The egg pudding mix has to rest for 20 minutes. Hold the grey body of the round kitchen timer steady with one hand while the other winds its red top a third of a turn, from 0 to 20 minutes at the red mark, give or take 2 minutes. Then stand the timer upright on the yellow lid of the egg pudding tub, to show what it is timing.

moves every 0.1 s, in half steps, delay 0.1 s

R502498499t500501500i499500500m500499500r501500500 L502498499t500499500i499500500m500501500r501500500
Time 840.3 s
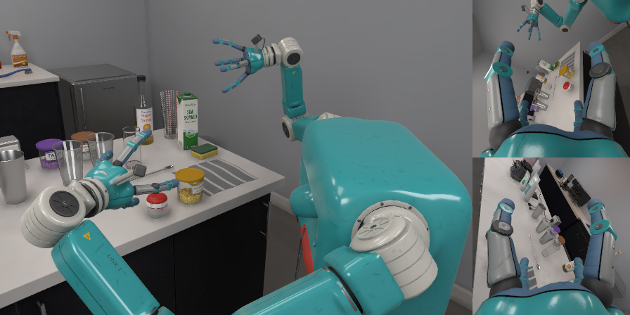C523 R489560554403518483485508599126t500427623i572500623m500572623r428500623e555616588 L456586423535507593591520464126t500573623i573500623m500427623r427500623e491625352

R498504496502500499500t500509500i491500500m500491500r509500500 Lt500491500i491500500m500509500r509500500
R493512490505500496500t500509502i491500503m500491503r509500503 L503502501501502497500t500488500i488500500m500512500r512500500
R487528482509500491500t500523504i465500504m500465504r535500504 L503506501503502492500t500489500i489500500m500511500r511500500
R480542472514500487500t500502499i498500499m500498499r502500499 L503508501503502488500t500492500i489500500m500511500r511500500
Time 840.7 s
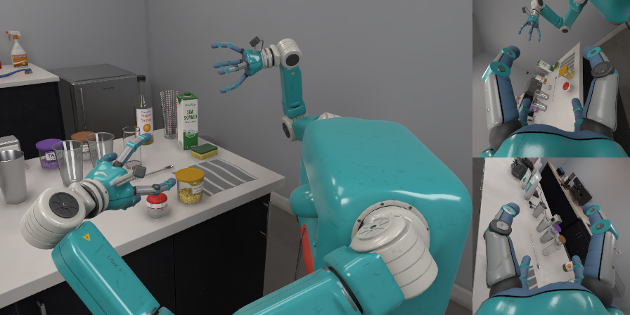C523 R487562552404521484485505599116t500436624i565500625m500565625r435500625e555616588 L456587423536506593591519463113t500563623i563500624m500437624r437500624e491626352

R471558460519502485500i504500497m500504497r496500497 L503512501504504485500t500494500i489500500m500511500r511500500
R465570452522502481500t500492497i512500496m500512496r488500496 L505516502505506482500t500495500i489500500m500511500r511500500
R463576449523500478500t500508501i486500500m500486500r513500500 L506520504506506480500t500495500i496500500m500504500r504500500
R463576449525500478500t500530499i456500494m500456494r544500494 L506522504505508478500t500494500i496500500m500504500r504500500
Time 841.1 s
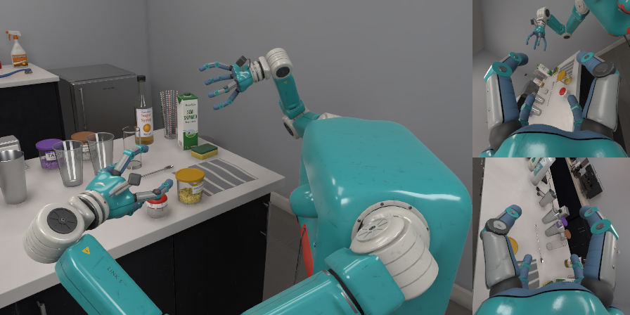C523 R480577543407535489486493599110t500437624i561500624m500561624r439500624e557613589 L457590424540498592592509461093t500555624i551500623m500449623r449500623e492629353

R463574449524500480500t500499499i504500499m500504499r497500499 L505522502507508477500t500499501i492500500m500508500r508500500
R465572452522500481500i517500498m500517498e472438502 L503522503507506477500t500482499i468500494m500532494r532500494
R467570456521502479500r473500499e444454493 L503520503505506478500t500497500i499500500m500501500r501500500
R468568458520502480500e424476482 L506520504506506480500t500499499i507500500m500493500r493500500
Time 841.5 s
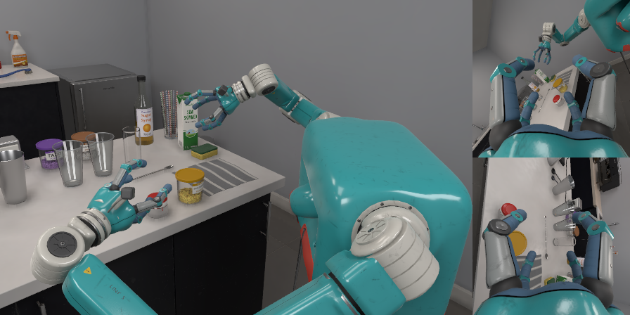C523 R472594533414551497484477596099t500442624i554500625m500554625r446500625e553600590 L458595425543486589590495456066t500545624i535500622m500465622r465500622e495635356

R467568456520500482500e410502471 L505520502506506480500
R465572452521500479500t500499500e395526458 L505522502505506478500
R462576449523500478500 L506522504507508477500
R460580450525500478500 L506524504506508475500
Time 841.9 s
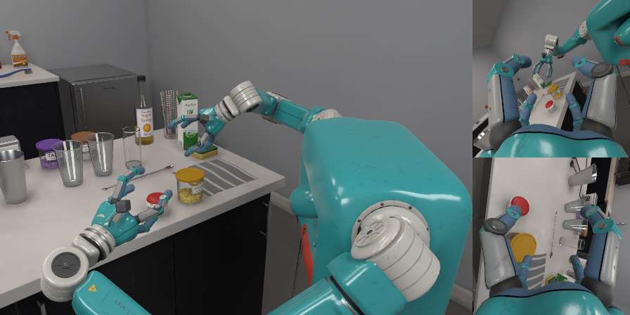C523 R464610523422562507481465592111t500438623i562500623m500562623r438500623e534600584 L459600425544475586586482452082t500548623i547500623m500453623r453500623e498640358

R460578456524500480500 L506522504506508475500
R462572465519500483500 L506522504507506477500
R461568476514500487500e461520463 L506518504506506480500
R462556489509500491500 L505516502503506483500
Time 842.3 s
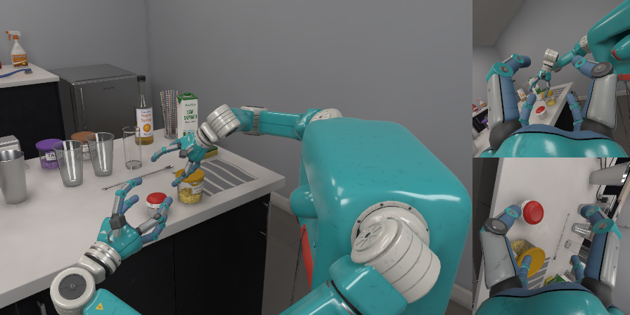C523 R456625515431570517476455586111t500437623i562500623m500562623r438500623e516608572 L459605426543464583579471446083t500548623i548500623m500452623r452500623e502646360

R467544495505500496500 L505512502503504488500
R478530499503500497500 L505508502505502491500
R487520499 L504504500504502494500
R494508501 L502500499500502496500
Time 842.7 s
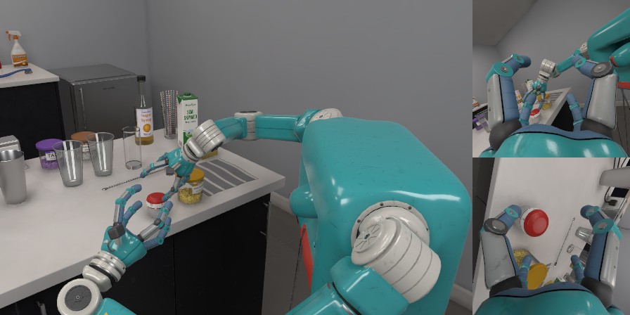C523 R448636514435573522474451583111t500437623i562500623m500562623r438500623e512611567 L460608426541456580574464443083t500548623i548500623m500452623r452500623e504649362

hold
hold
hold
hold
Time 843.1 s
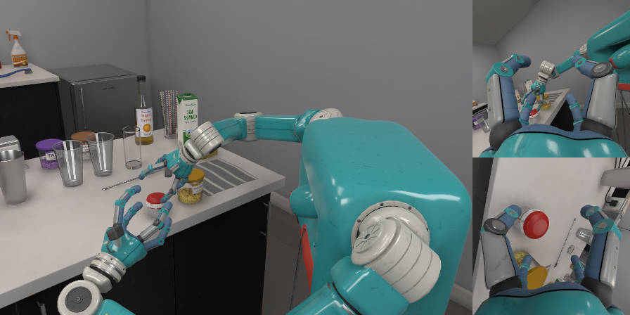C523 R447637514435573522474451583111t500437623i562500623m500562623r438500623e512611567 L460608426541456580573463442083t500548623i548500623m500452623r452500623e505649362

R502496499 L504496500
R504494500 L504494500
hold
R502494499
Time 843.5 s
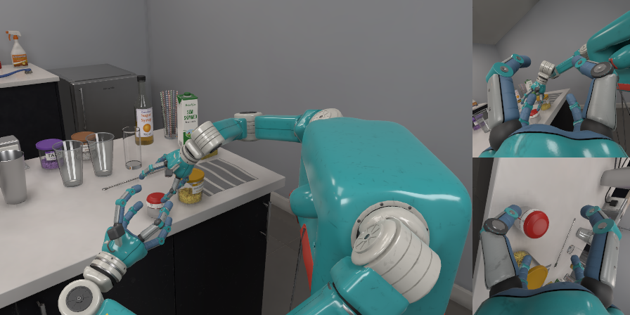C523 R448637514435573521473452583111t500437623i562500623m500562623r438500623e512611567 L460608426541456580573463442083t500548623i548500623m500452623r452500623e505649362

hold
hold
R497504503
R490510507
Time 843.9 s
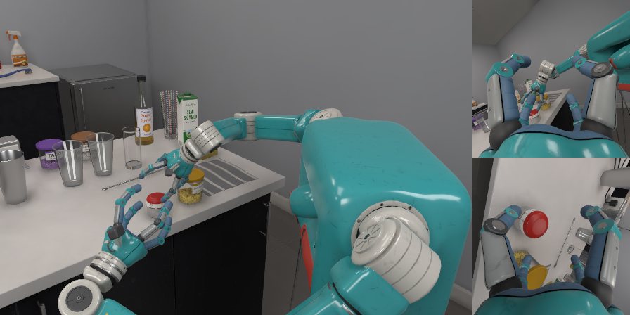C523 R448637514435573521474452583111t500437623i562500623m500562623r438500623e512611567 L460608426541456580573463442083t500548623i548500623m500452623r452500623e505649362

R480520509
R473528512
R469532514
R471532513501500502500t500506500i496500500m500496500r505500500
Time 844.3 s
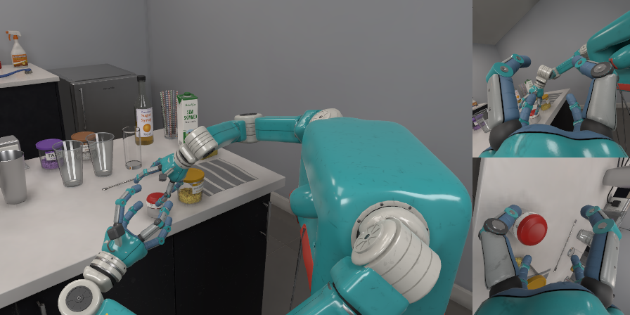C523 R442642516435573522474452583111t500437623i562500623m500562623r438500623e512613567 L460608426541456580573463442083t500548623i548500623m500452623r452500623e505649362

R476524511t500507500i495500500m500495500
R485514507i495500500m500495500r506500500
R495504502i495500500m500495500r506500500
Ri495500500m500495500r505500500
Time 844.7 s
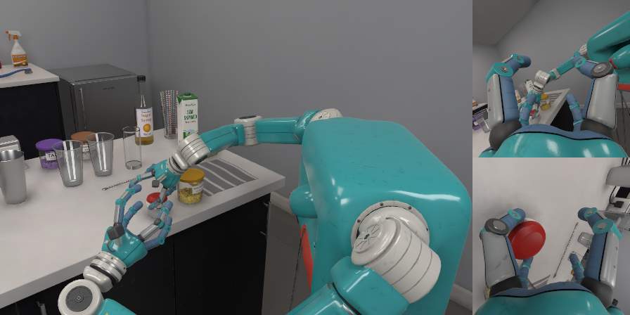C523 R437647518434572522474451583100t500444623i557500623m500557623r443500623e513615567 L460608426541456580573463442083t500548623i548500623m500452623r452500623e505649362

Rt500501500i495500500m500495500
Rt500502500i497500500m500497500
Rt500503500
Rt500504500i492500500m500492500r508500500
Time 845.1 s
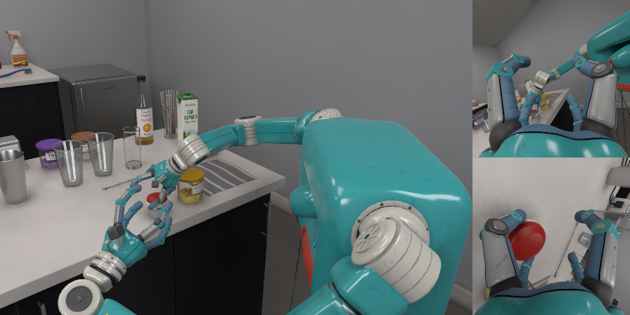C523 R437647518434572522474451583094t500445623i553500623m500553623r447500623e513615567 L460608426541456580573463442083t500548623i548500623m500452623r452500623e505649362

Rt500514500i478500498m500478498r523500498
Rt500524498i464500493m500464493r537500493
Rt500529496i463500489m500463489r540500489
Rt500527496i477500493m500477493r535500490
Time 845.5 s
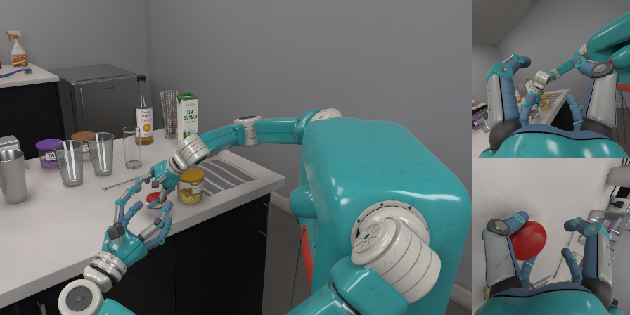C523 R437647518434572522474451583066t500448623i528500620m500528620r456500623e513615567 L460608426541456580573463442083t500548623i548500623m500452623r452500623e505649362

Rt500530495r536500489
Ri499500501m500499501r536499488
Ri501500502m500501502r536499488
Rr536499488
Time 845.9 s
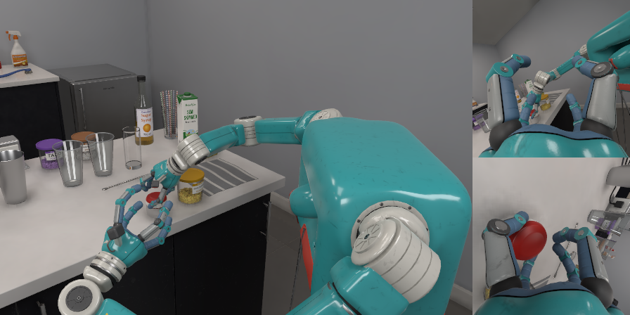C523 R437647518434572522474451583051t500449623i512500615m500512615r457500623e513615567 L460608426541456580573463442083t500548623i548500623m500452623r452500623e505649362

Ri499500500m500499500r536499488
Rr536498488
Rr536498488
R502488499r536498488 L503500501501500497500
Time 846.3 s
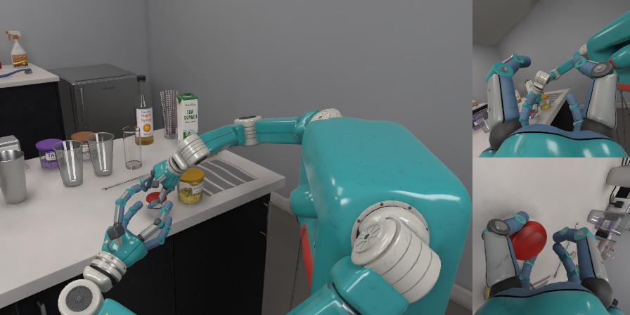C523 R437647518434572522474451583051t500449623i513500616m500513616r457500623e513615567 L460608426541456580573463442083t500548623i548500623m500452623r452500623e505649362

R502478499r536498488 L504504500502502495500
R504466494498498501500r536497488 L504508500503504492500
R507456486496496502500r536497488 L505512502503504488500
R511448471494492501500r536497488 L506516504505504482500
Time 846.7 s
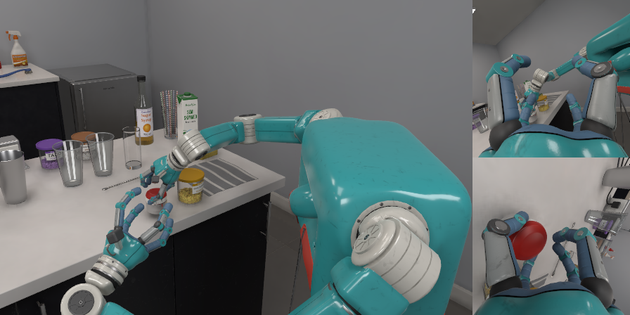C523 R438643517434572521473452583050t500449623i512500616m500512616r457500623e512613567 L461610426540453578570461440083t500548623i548500623m500452623r452500623e506650362

R515446456490488502500r536497488 L506520504507506477500
R521450440485484505500r536497488 L508526503508508474500
R526454427481482506500r536496488 L508528503507508473500
R528458417479478507500r536496488 L508526503507508473500
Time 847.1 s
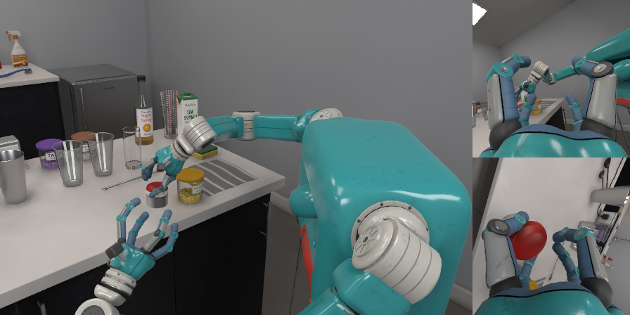C523 R441632506430571507466458584050t500449623i512500616m500512616r457500623e510610566 L461615427534442574559452435083t500548623i548500623m500452623r452500623e510655365

R529460414479476507500r536496488 L508526503507508473500
R530462412476476506500r536496488e485516476 L509526505507508473500
R530462412476476506500r536495488 L509528505507508473500
R530464412477476508500r536495488 L508528503509510472500
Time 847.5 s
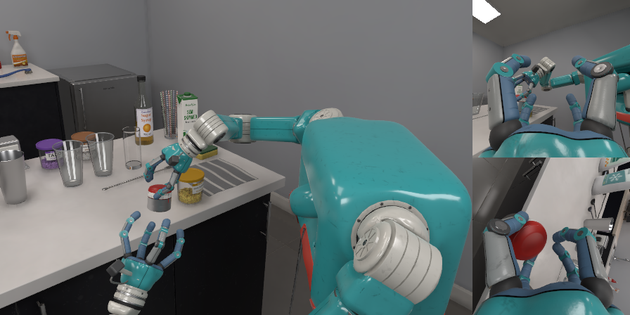C523 R447624487428567483453470583050t500449623i512500616m500512616r457500623e507612562 L463621428525432569544445429083t500548623i548500623m500452623r452500623e517660367

R528464412477476508500r536495488 L506528504507508473500
R528464412477476508500r536495488 L507526506507508473500
R530462412477476508500r536494488 L509526505507508473500
R529462414479478507500r536494488 L508524503508508474500
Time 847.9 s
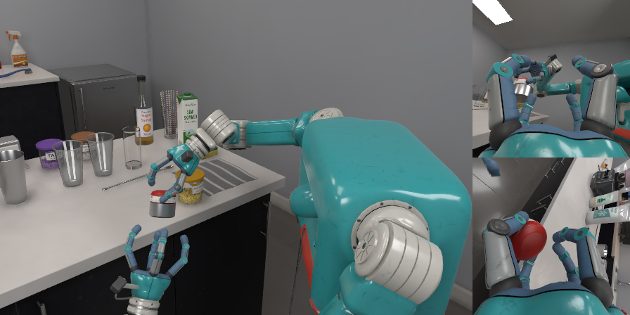C523 R453617467429558459440481578050t500449623i512500616m500512616r457500623e503615555 L464627429514423563527442423083t500548623i548500623m500452623r452500623e523664370

R527464420479478507500r536494488 L508522503507508477500
R521472431483480506500r536494488 L506518504506506480500
R519476445486484504500r536494488 L505514502504504485500
R515482460488490503500r536494488 L505508502502502490500
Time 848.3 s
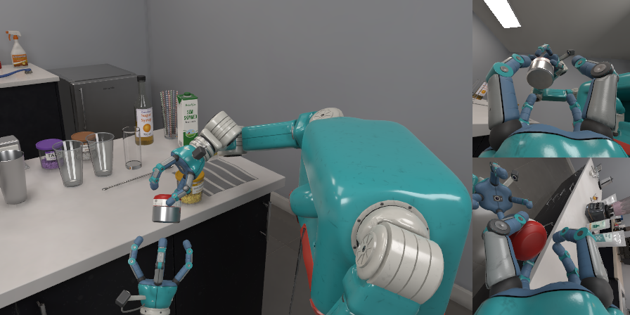C523 R458611451434548443430487571050t500449623i512500616m500512616r457500623e498617546 L464632429504419559514442420083t500548623i548500623m500452623r452500623e529667373

R510488474492494501500r536493488 L503504501501502493500
R506492489r535493488 L503500501
Rr535493488
Rr535493488
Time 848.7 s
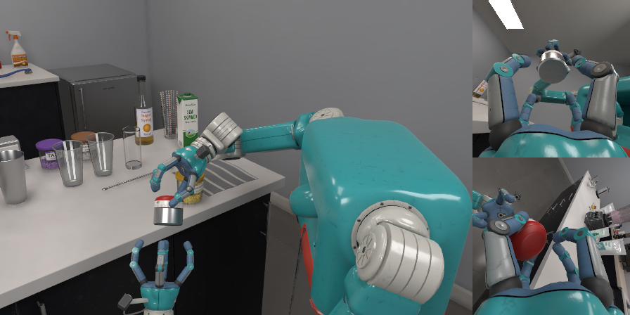C523 R460608445436544437427490567050t500449623i512500616m500512616r456500623e497618543 L465634429501418558509443419083t500548623i548500623m500452623r452500623e531668373

Rr535493488
Rr535493489
Rr535493489 L502490504
Rr535492489 L502482510
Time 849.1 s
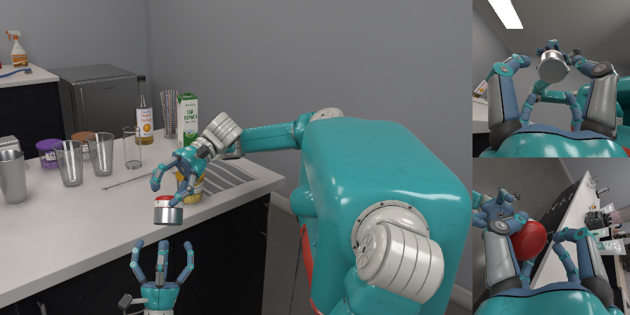C523 R460608445436544437427490567050t500449623i512500616m500512616r456500623e497618543 L465634430501418558510443419083t500548623i548500623m500452623r452500623e531668373

Rr534492489 L505472520502500499500
Rt501529495r534492489 L507464525501498497500
Rt501529495r534492489 L508460527501498497500
Rt501529495r534492489 L506460528t500496500i496500500m500504500r504500500
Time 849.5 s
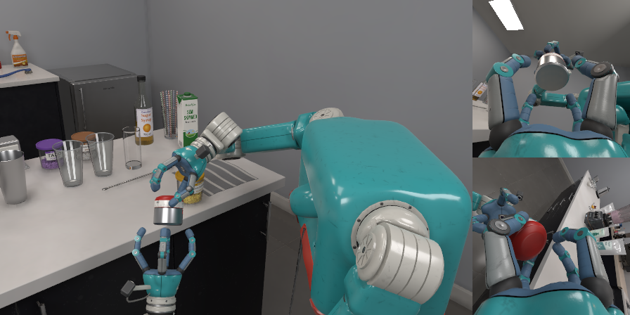C523 R460608445436544437427490567050t500449623i512500616m500512616r456500623e497618543 L465629433500418557510443418083t500548623i548500623m500452623r452500623e532668375

Rt501529495r534492489 L505470522t500488500i488500500m500512500r512500500
Rt501529495r534492489 L504480514502500499500t500488500i488500500m500512500r512500500
Rt501529495r534492489 L502488505t500488500i488500500m500512500r512500500
Rt501529495r534492489 Lt500488500i488500500m500512500r512500500
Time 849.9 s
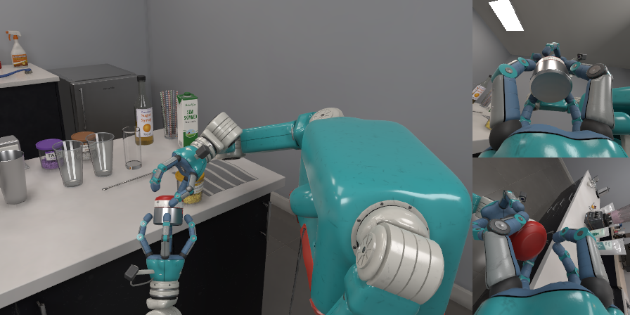C523 R460608445436544437427490567050t500449623i512500616m500512616r456500623e497618543 L466622438499417556509444418062t500538623i538500623m500462623r462500623e532668377

Rt501529495r533491489 Lt500490500i491500500m500502500r512500500
R502498499t501529495r533491490 Lt500490497i485500496m500516496r515500496
Rt501529495r533491490 Lt500480491i470500487m500531487r530500487
Rt501529495r533491490 Lt500471485i459500477m500542477r540500477
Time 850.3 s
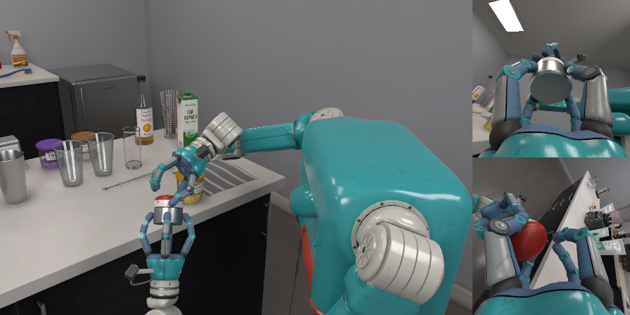C523 R460608445436544437427490567050t500449623i512500616m500512616r456500623e497618543 L466622438499417556509444418057t500534624i535500624m500464624r465500624e532668378

Rt501529495r533491490 Lt500472486i460500478m500541478
R502496499499504498500t501529495r533491490 Li461500479m500540479r539500479
R503496501500508496500t501529495r533491490 Lt500473487
R503498501500514491500t501529495r533491490
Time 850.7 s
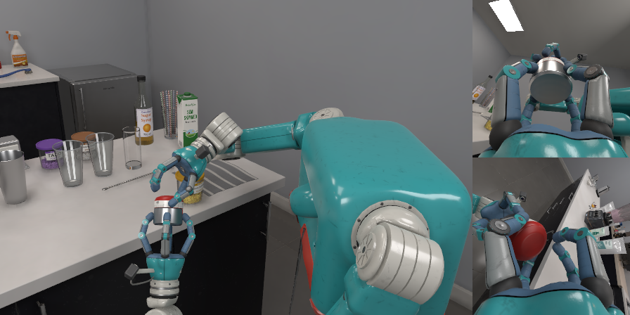C523 R460608445435545438428491569050t500449623i512500616m500512616r456500623e497618542 L466622438499417556509444418055t500533623i534500623m500465623r466500623e532668378

R501498502500520485500t501529495r533491490
R502498504500526480500t501529495r533490490
R502498504500528480500t501529495r532490490
R502498504502530479500t501529495r532490490
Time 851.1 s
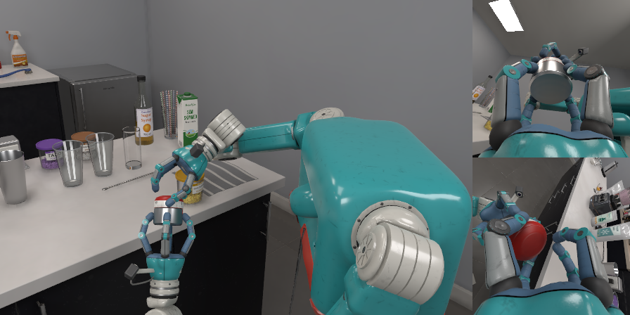C523 R459609446432552449439498579050t500449623i512500616m500512616r456500623e494616537 L466622438499417556509444418055t500533623i534500623m500465623r466500623e532668378

R502498504501532478500t501529495r532490490
R502500504501532478500t501529495r532490490e483470468
R502500504499530478500t501529495r532490490e484450479
R502498504499532478500t501529495r532490490e484438483
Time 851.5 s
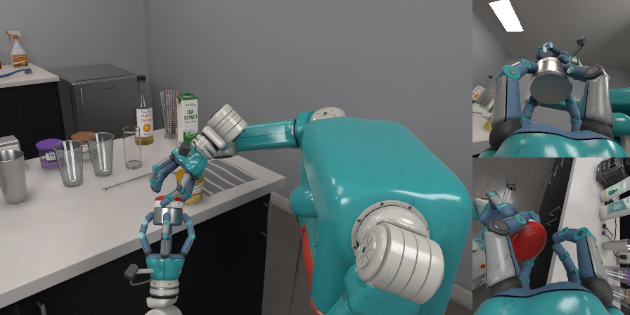C523 R459610447432564465459506591049t500449623i512500616m500512616r456500623e491611530 L466622438498417556509444418055t500533623i534500623m500465623r466500623e532668378

R502498504501532478500t501529495r532490490e486436484
R503498503501532478500r532490490e489436485
R504498505499532478500t501529495r532490490e493440484
R502496505499532478500t501528495r532490490e496440486
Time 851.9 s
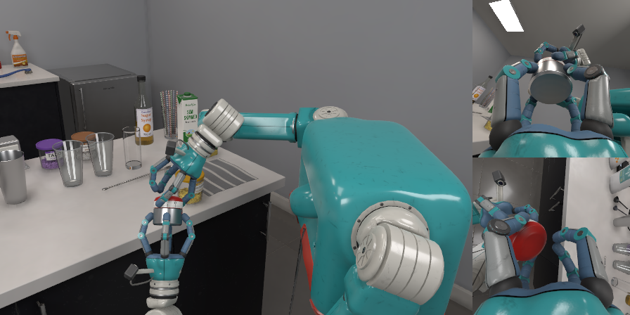C523 R460611448437575481482510598049t500450623i512500616m500512616r455500623e488598526 L466622438498417556509444418055t500533623i534500623m500465623r466500623e532668378

R502496504499532478500t501529495r532490491e498438486
R503498503500532480500t501530494r532490490e501442482
R503498503501532478500t501530494r533490490e502446486
R502496504501532478500t501529495r533490491e504448485 Lt500473488i461499479r538499479
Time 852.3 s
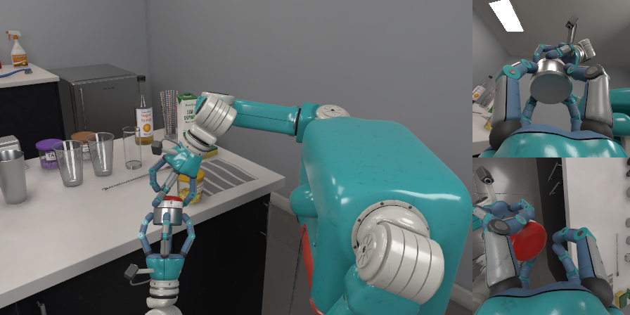C523 R461612449447585495507510599049t500450623i512500616m500512616r455500623e487585523 L466622438498417556509444418055t500533623i534500623m500465623r466500623e532668378

R503496503499532478500t501528495r533490491e506448484 Li461499479r538499479
R503496503499532478500t501529495r533490491e508450483 Li461499479r538499479
R503496503499532478500t501528495r533490491e510452482 Li461499479r538499479
R503496501500532480500t501529494r533490490e508462479 Li461498479r538498479
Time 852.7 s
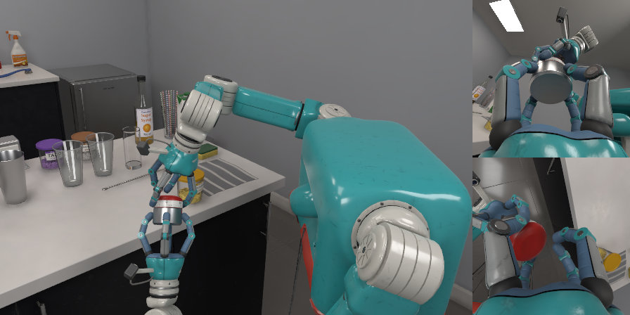C523 R462612450462592507531506595048t500451623i512500616m500512616r454500623e488573519 L466622438498417556509444418055t500533623i535500623m500465623r466500623e532668378

R503496501500532480500t501528495r534490491 Li461498479r538498479
R503496501499532478500r534490490e505480482 Li461498479r538498479
R503496501499534478500r534490490 Li461498479r538498479
R503494501500534480500r534490490e505484482 Li461498479r538498479
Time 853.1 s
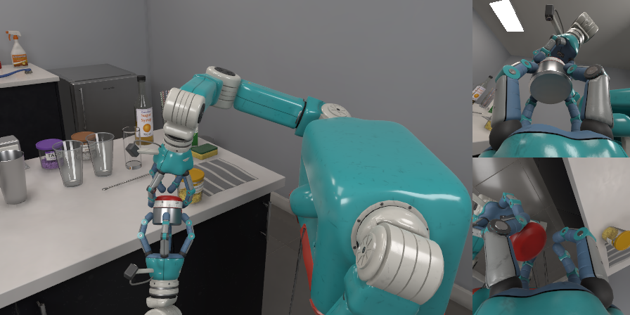C523 R463612451480597514552498585048t500451623i512500616m500512616r454500623e490567514 L466622438498417556509444418055t500533623i535500623m500465623r466500623e532668378

R503496501500532480500t501527495r534490491e506482484 Li461498479r538498479
R503496501498532481500t501528494r534490490 Li461498479r538498479
R503496501498532481500r534490490 Li461498479m501540480r538498479
R501496502498530481500r534490490e501498487 Li461498479m501540480r538498479
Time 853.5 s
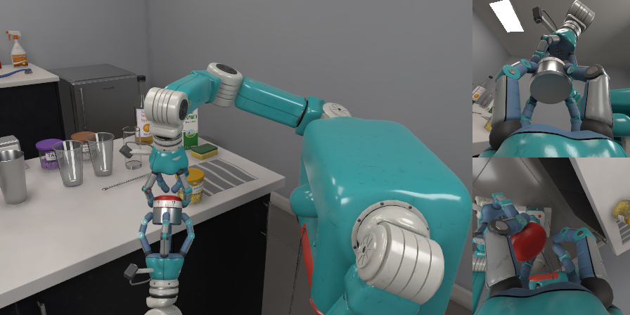C523 R465613451499599517569488572048t500451623i512500616m500512616r454500623e490564510 L466622438498417556509444418055t500533623i535500623m500465623r466500623e532668378

R500494500500526485500t501527495r534490490e505488487 Li461498479m501540480r538498479
R500494500500520489500t501527495r535490490 Li461498479m501540479r538498479
R500494500499512494500t501527495r535490490 Li460498478m501540479r538498479
R498496501499508498500t501527495r535490490 Li460498478m501540479r538498479
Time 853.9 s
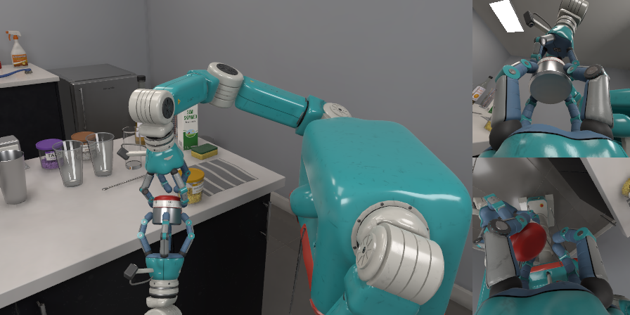C523 R466612451513598517577479560047t500451623i512500616m500512616r453500623e491564507 L466622438498417556509444418055t500533623i535500623m500465623r466500623e532668378

Rt501526495r535490490 Li461498478m501540479r538498479
Rt501526495r535490490 Li461498479m501540479r538498479
Rt501527495r535490490 Li461498479m501540479r538498479
R496496502t501527495r535490490 Lt500479492i469498486m501532487r530498486
R496494502t501526495r535490490 L505498502t500493498i488499497m500512497r511499497
Rt501526495r535490490 L505496502t500501500i501500500m500499500r499500500
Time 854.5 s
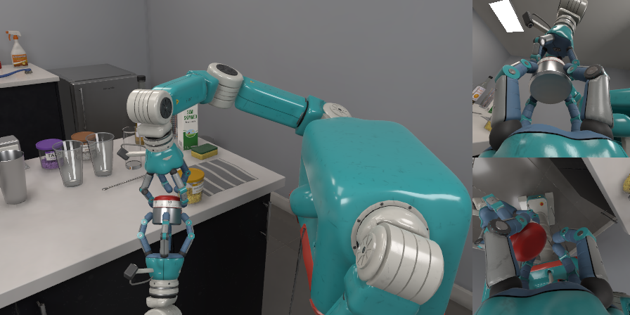C523 R466612451514598517578479559047t500451623i512500616m500512616r453500623e491564507 L465622438498417556509444418055t500533623i535500623m500464623r466500623e532668378

R496494502t501526495r535490490 L505496502498500501500t500502500i502500500m500498500r498500500
Rt501526495r535490490 Lt500503500i502500500m500497500r497500500
Rt501526495r535490490 Lt500504500i502500500m500497500r495500500
Rt501526495r535490490 Lt500512500i509500500m500489500r487500500
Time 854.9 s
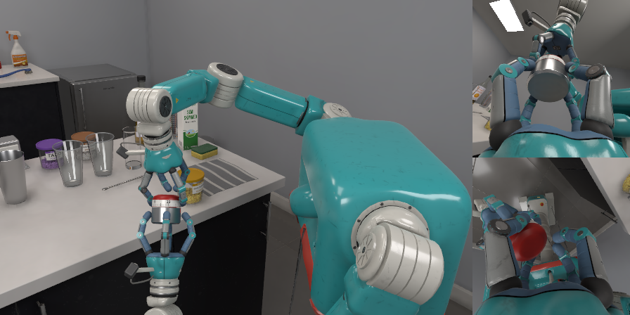C523 R466612451514598517578479558047t500451623i512500616m500512616r453500623e491564507 L466622438498418557509444418061t500536623i540500623m500461623r464500623e532668378

Rt501526495r535491490 Lt500519500i519500499m500481500r480500500
R503496501t501526495r535491490 L504498498t500519500i523500498m500481500r480500500
R503492507t501526495r535491490 L502504495t500513500i513500499
R503488516501496502500t501526495r535491490 L502512490
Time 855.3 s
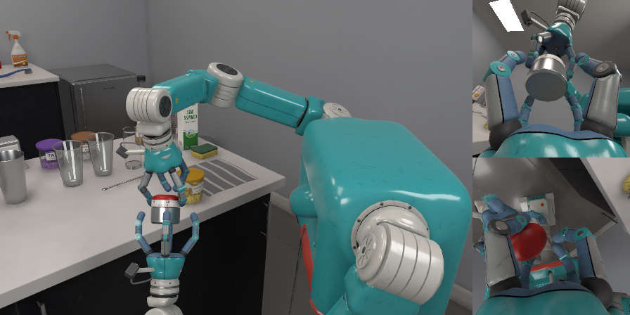C523 R466612451513598516579479558047t500451623i512500616m500512616r453500623e491564507 L466622438498418557509444418093t500553623i556500623m500446624r447500624e532668378

R503486531503492503500t501526495r535491490e508476523 L502524481i499500500
R504484547506490504500t501526495r535491490e514462531 L503534472
R505484564511486506500t501526495r535491490 L502546466
R505488579514482507500t501526495r535491490e518468553 L503552463
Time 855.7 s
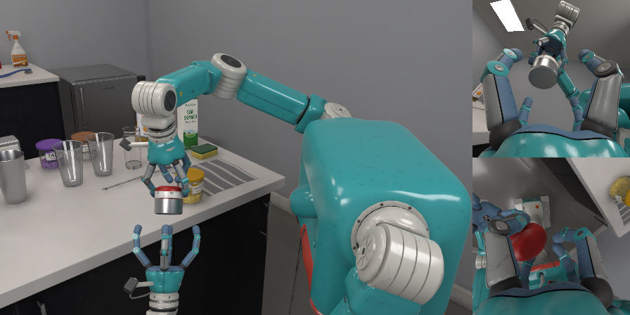C523 R466610460510597521576479562047t500451623i512500616m500512616r453500623e492559512 L466628433498418557509444418105t500559623i560500623m500440623r441500623e534669376

R506496592517478508500t501526495r535491490e523464560 L502548466
R507502598519474509500t501526495r535491490e523474564 L503538472
R507506598519474509500t501526495r536491490e522486567 L503526479
R507508598519474509500t501526495r536491490 L502518486
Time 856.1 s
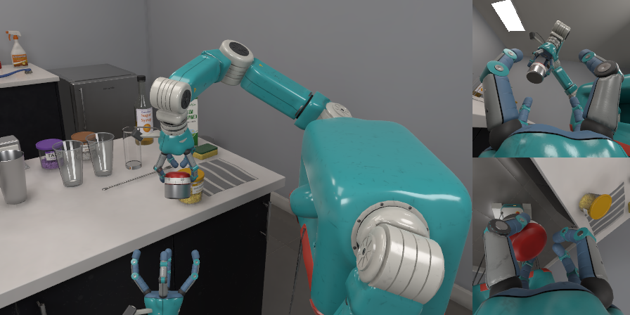C523 R467610480499594535565474571047t500451623i512500616m500512616r453500623e497553525 L466639427498418557509444418105t500559623i560500623m500440623r441500623e534669373

R507508598520474511500t501526495r536491490
R510508599522472510500t501526495r536491490
R510506599522472510500t501526495r536491490
R507506598519474509500t501526495r536491490
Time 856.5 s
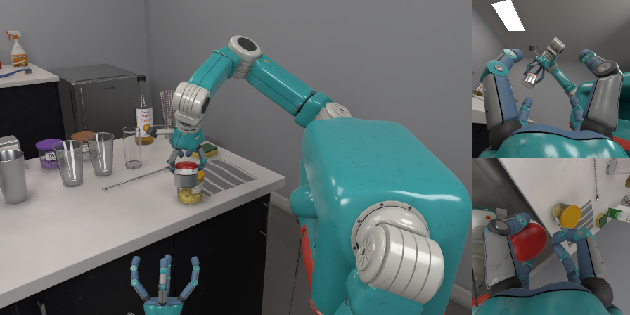C523 R467612502483586548552467579047t500451623i512500616m500512616r453500623e503551541 L466641425498418557509443418105t500559623i560500623m500440623r441500623e534669372

R507508598519474509500t501526495r536491490
R508508595519474509500t501526495r536491490e548504568
R508506584517478508500t501526495r536491490e546504558
R506504567514482507500t501526495r536491490e542506549 L502498499
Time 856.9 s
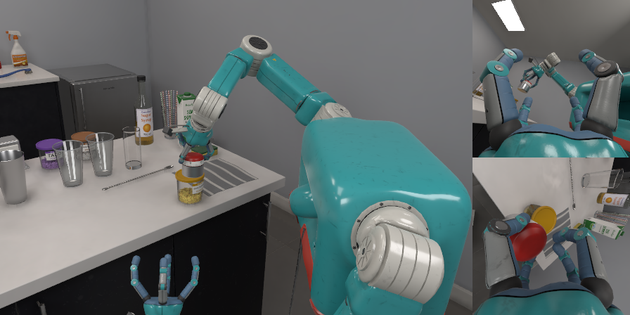C523 R468614524467577555538458582047t500451623i512500616m500512616r453500623e512552556 L466640425498418557509443418105t500559623i560500623m500440623r441500623e534669372

R504502548511488506500t501526495r536491490
R503500531506492504500t501526495r536491490
R502498514503496501500t501526495r536491489
Rt501526495r536491489
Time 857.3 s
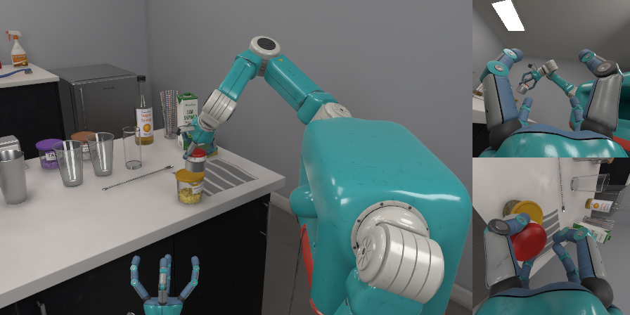C523 R469615533460572557533453582047t500451623i512500616m500512616r453500623e520554565 L466641425498418557509443418105t500559623i560500623m500440623r441500623e534669372

Rt501526495r536491489
Rt501526495r536491489
R503496501500500500500t501526495r536491489
R497500508t501526495r536491489
